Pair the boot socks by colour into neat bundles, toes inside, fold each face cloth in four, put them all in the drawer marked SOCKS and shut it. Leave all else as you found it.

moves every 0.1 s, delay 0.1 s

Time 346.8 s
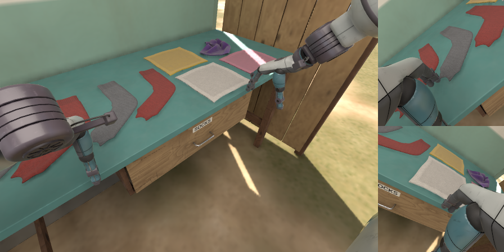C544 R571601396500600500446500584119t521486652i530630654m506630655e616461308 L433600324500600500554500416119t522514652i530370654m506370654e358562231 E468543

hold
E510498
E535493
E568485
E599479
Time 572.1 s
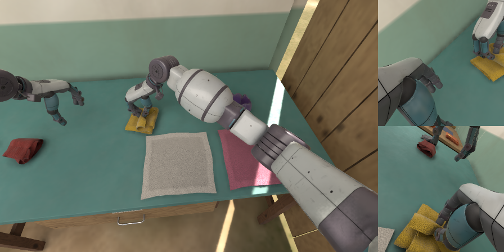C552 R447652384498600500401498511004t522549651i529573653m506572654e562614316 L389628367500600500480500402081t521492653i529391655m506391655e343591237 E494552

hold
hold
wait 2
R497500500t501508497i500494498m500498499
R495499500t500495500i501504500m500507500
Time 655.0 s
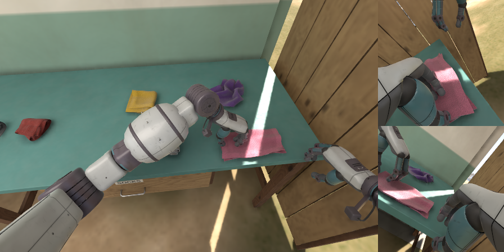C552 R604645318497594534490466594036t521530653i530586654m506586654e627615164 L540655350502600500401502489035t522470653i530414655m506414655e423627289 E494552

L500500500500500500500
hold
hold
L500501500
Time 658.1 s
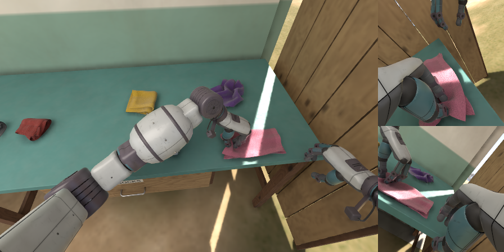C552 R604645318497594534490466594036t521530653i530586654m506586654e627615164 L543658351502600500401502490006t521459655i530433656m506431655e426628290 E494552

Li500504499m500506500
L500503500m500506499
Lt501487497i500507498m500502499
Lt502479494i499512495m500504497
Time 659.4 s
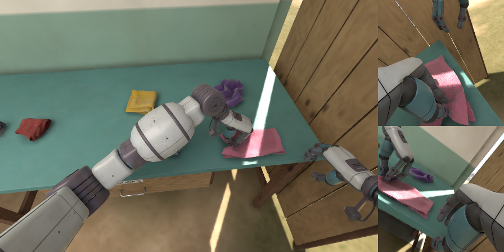C552 R604645318497594534490466594036t521530653i530586654m506586654e627615164 L545653351502600500401502490001t521459655i530438655m507436654e427626292 E494552

L510482501
L513484501
L515486501
L518487502
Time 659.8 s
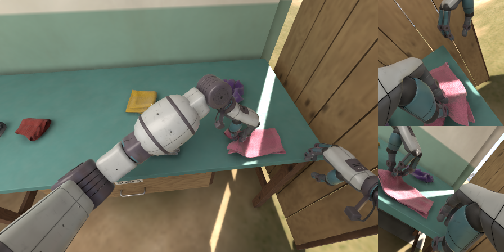C552 R604645318497594534490466594036t521530653i530586654m506586654e627615164 L550646351502600500401502490001t521459655i530438655m507436654e432624296 E494552

L520488503
L521491503
L522494502
L522497502
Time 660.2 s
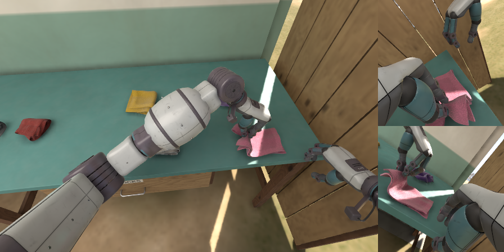C552 R604645318497594534490466594036t521530653i530586654m506586654e627615164 L558641353502600500401502490001t521459655i530438655m507436654e440621299 E494552

L522500503
L522503503
L523505502
L522507502e513492507
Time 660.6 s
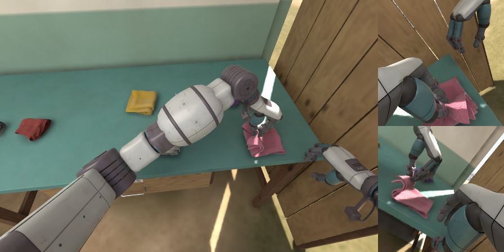C552 R604645318497594534490466594036t521530653i530586654m506586654e627615164 L567642354502600499401502490001t521459655i530438655m507436654e448620301 E494552

L520508502e506486512
L515510503e501484513
L512514501e499487510
L509515501e500493506
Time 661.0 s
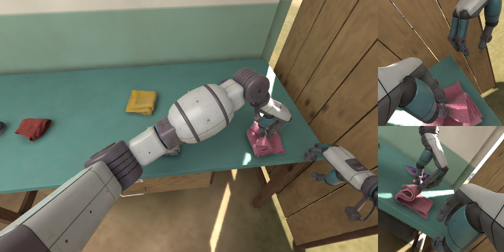C552 R604645318497594534490466594036t521530653i530586654m506586654e627615164 L575646355501600500401501490001t521459655i530438655m507436654e450613306 E494552

L507515501e500495505
L504512500e498494505
L502508500e497493505
L501505501
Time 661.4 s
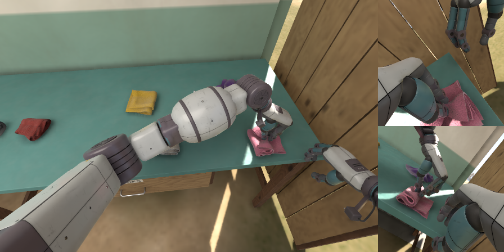C552 R604645318497594534490466594036t521530653i530586654m506586654e627615164 L578651355502600500401502490001t521459655i530438655m507436654e450611308 E494552

hold
hold
hold
hold
L502500500t502479493i499511496m500503498e500496503
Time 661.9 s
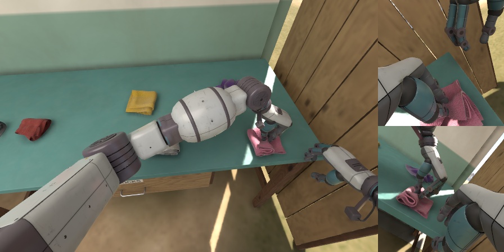C552 R604645318497594534490466594036t521530653i530586654m506586654e627615164 L578652355502600500401502490001t521458655i530438655m507436654e450611308 E494552

L505500500t501494497i500491502m499490500e501491506
L507499501t500513499i500477501m499478501e502489508
L507500501t500519499i499472500m499473501e503490507
L507499501t500522500i499475498m500481500e503490507
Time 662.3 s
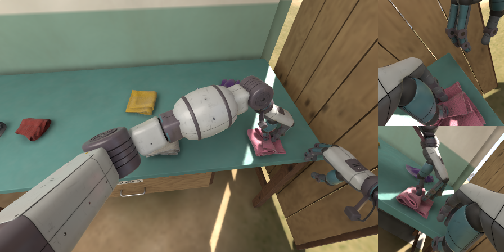C552 R604645318497594534490466594036t521530653i530586654m506586654e627615164 L581652355502600500401502490028t522467653i530420656m506416655e450607311 E494552

L507498500t500511500i500486498m500490499e503489507
L506499500t500503500i500495499e503489507
L506499501m500499500e503489507
L507499501e504489506
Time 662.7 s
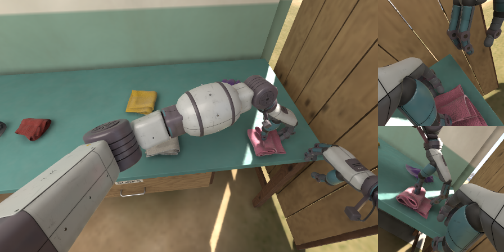C552 R604645318497594534490466594036t521530653i530586654m506586654e627615164 L584651356502600500401502490051t521478653i530407654m506407654e452602314 E494552

L507499501e504489506
L507499501e504489506
L506500500e504490506
L506498500e504489506
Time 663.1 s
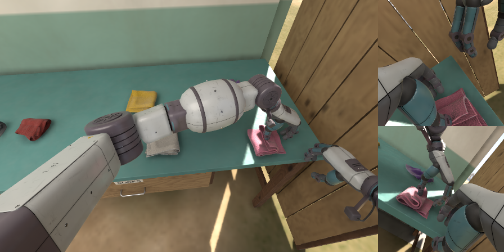C552 R604646318497594534490466594036t521530653i530586654m506586654e627615164 L586651356502600500401502490051t521478653i530407654m506407655e453598316 E494552

L506499500e504490505
L504499501e503494503
hold
hold
